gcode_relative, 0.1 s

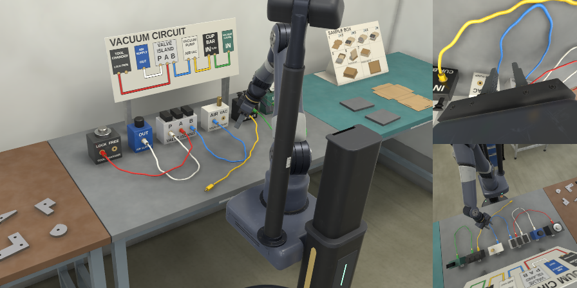R 496 -127 967, 29 23 -93, -62 78 0, 34. Base. Camera -819 902 1867, 70 -49 -52, -56 -83 4

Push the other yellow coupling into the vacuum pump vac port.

G91 G1 X-18.1 Y24.2 Z-0.3 A-0.2 B0.2 C6.6 S34.2
